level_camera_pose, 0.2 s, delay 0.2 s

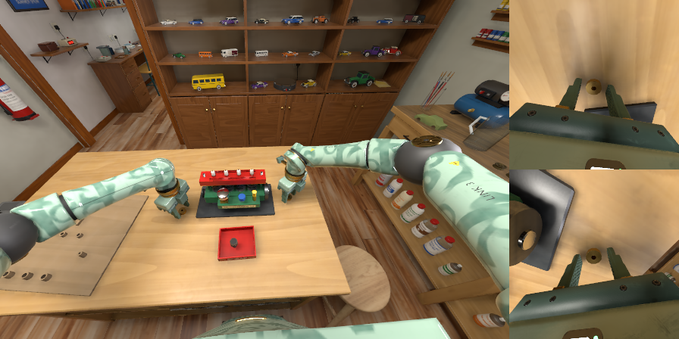R 140 571 403, 0 100 -1, 73 0 68, 47. L -278 572 340, 0 100 0, 32 0 95, 46. Base. Camera 591, 0 72 70, 100 0 0
R535643351500600499573500568047 L430643335500600500532500595046 B500500500

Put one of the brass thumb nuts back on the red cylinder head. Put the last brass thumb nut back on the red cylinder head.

R535643351500600499574500567007 L430643335500600500532500595006
